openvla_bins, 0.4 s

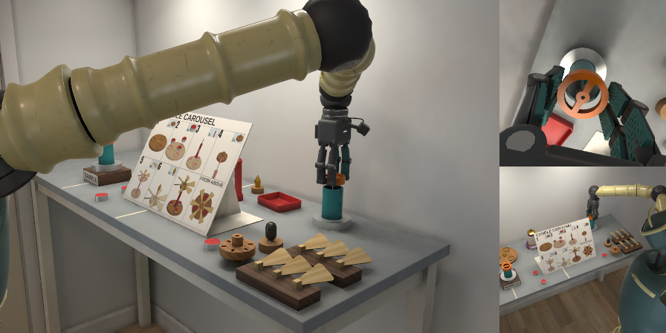R 213 23 1268, 1 97 24, -61 19 -77, 58. Camera 1317, 0 -97 -24

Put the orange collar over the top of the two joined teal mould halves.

128 135 130 128 128 127 111
